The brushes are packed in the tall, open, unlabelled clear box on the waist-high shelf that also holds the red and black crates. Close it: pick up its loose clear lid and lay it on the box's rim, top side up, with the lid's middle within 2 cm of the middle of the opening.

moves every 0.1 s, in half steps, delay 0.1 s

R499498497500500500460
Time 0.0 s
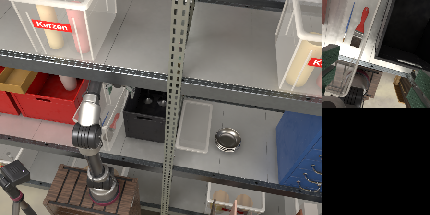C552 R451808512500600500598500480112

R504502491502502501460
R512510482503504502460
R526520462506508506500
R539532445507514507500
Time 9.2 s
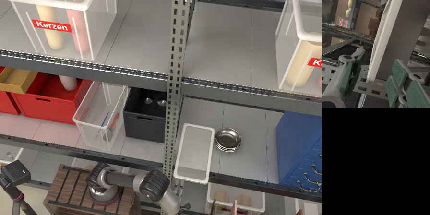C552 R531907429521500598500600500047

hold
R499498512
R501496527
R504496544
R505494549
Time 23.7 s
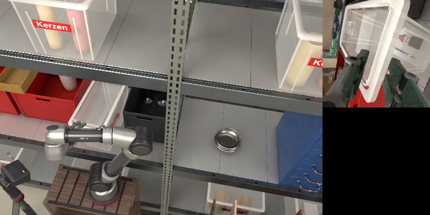C552 R402827470522552583486586450036

R509494523
R505496525
R505498525
R505498525
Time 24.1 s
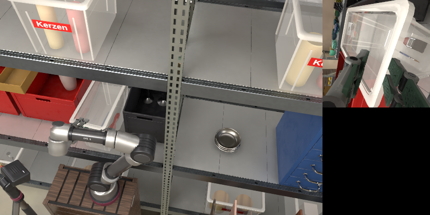C552 R404827475523552583486586450036

R505496525
R505496525
R502494518
R497484501497500501500
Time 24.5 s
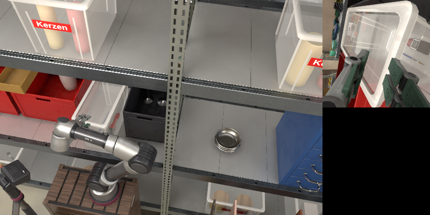C552 R406827480523552582486586450036

R489470481492498502540
R483454464489498502540
R478446457486500503540
R480452462488502504540
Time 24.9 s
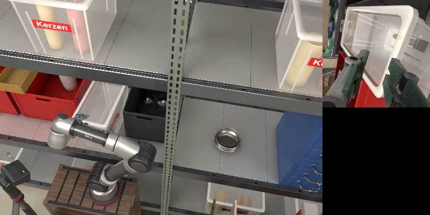C552 R404820476521557579485582445037

R484464473492500502540
R491482484496500499540
R496494492498500499536
hold
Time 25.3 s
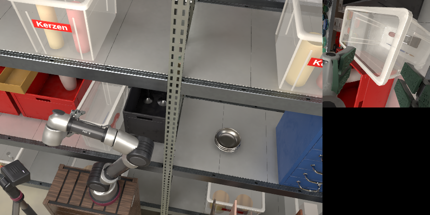C552 R401814471521562576484579440079

hold
hold
hold
hold
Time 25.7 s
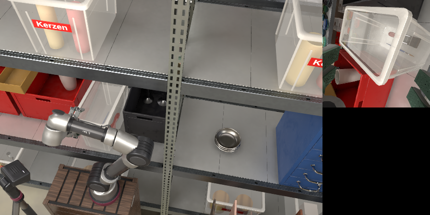C552 R401814471521562576484579440112

hold
hold
hold
hold
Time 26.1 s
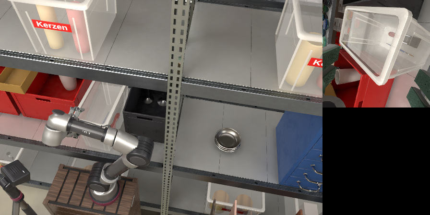C552 R401814471521562576484579441112

hold
hold
hold
hold
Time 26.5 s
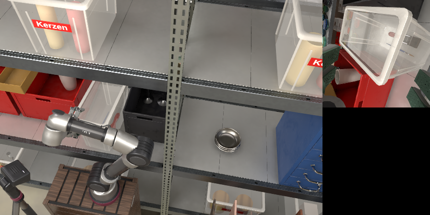C552 R401814471521562576484579441112

done
